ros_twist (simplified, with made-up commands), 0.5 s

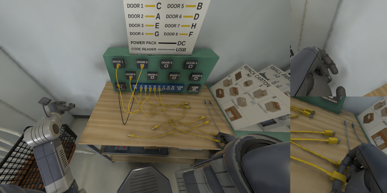R 235 -488 10, 34 16 -93, 86 -45 24, 2, tips 18 33 107, 19 57 108, 7 44 68, -10 40 60, -20 39 55. L 510 350 221, 79 -31 -53, -38 -93 -3, 15, tips 17 -26 107, 17 -68 108, 7 -44 74, -10 -40 66, -21 -39 59. Base. Head -9 48. Camera 110 -13 648, 66 -11 -74, -16 -99 0

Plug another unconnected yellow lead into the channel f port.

right_twist: {linear: {x: 0.097, y: 0.076, z: 0.057}, angular: {x: -0.01, y: 0.01, z: 0.99}}
right_gripper: {position: 0.000}
right_thumb: {thumb_x: -0.002, thumb_y: -0.023, thumb_z: 0.015}
right_index: {index_x: -0.004, index_y: 0.020, index_z: 0.016}
right_middle: {middle_x: 0.000, middle_y: 0.000, middle_z: -0.008}
right_ring: {ring_x: -0.001, ring_y: 0.003, ring_z: -0.006}
right_little: {little_x: -0.002, little_y: 0.001, little_z: -0.006}
left_twist: {linear: {x: 0.000, y: 0.000, z: 0.000}, angular: {x: 0.00, y: 0.00, z: 0.00}}
left_gripper: {position: 0.015}
left_thumb: {thumb_x: 0.000, thumb_y: 0.000, thumb_z: 0.000}
left_index: {index_x: 0.000, index_y: 0.000, index_z: 0.000}
left_middle: {middle_x: 0.000, middle_y: 0.000, middle_z: 0.000}
left_ring: {ring_x: 0.000, ring_y: 0.000, ring_z: 0.000}
left_little: {little_x: 0.000, little_y: 0.000, little_z: 0.000}
cmd_vel: {linear: {x: 0.000, y: 0.000}, angular: {z: 0.000}}
head: {pan: 0.00, tilt: 0.00}
